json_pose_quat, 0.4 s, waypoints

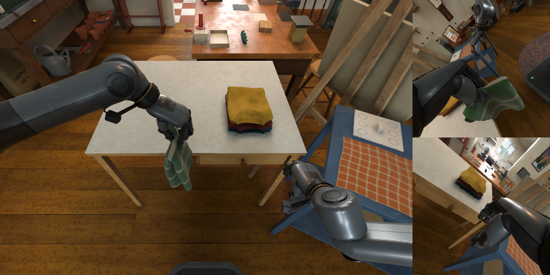R 396 -261 863, 16 -3 -99, 98 -11 16, 50, tips 17 14 124, 27 80 125, 6 80 124, -16 80 121. L 472 80 989, -1 0 -100, 10 99 0, 5, tips 16 -31 124, 24 -53 125, 6 -54 125, -13 -48 121. Base. Head 0 52. Camera 150 0 1422, 60 0 -80, 0 -100 0
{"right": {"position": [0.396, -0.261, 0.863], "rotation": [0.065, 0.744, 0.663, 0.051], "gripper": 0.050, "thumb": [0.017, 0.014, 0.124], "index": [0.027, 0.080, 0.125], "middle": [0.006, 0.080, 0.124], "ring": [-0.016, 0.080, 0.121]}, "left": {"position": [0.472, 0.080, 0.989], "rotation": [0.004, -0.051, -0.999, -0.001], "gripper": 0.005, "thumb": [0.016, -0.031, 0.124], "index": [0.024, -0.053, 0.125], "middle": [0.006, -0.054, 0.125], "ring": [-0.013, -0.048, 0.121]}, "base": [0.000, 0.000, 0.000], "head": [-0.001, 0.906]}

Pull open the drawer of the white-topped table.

{"right": {"position": [0.396, -0.261, 0.837], "index": [0.027, 0.080, 0.124]}, "left": {"rotation": [0.005, -0.051, -0.999, -0.001], "gripper": 0.000, "thumb": [0.019, -0.055, 0.117], "index": [0.023, -0.041, 0.120], "middle": [0.006, -0.046, 0.121]}, "head": [0.001, 0.906]}
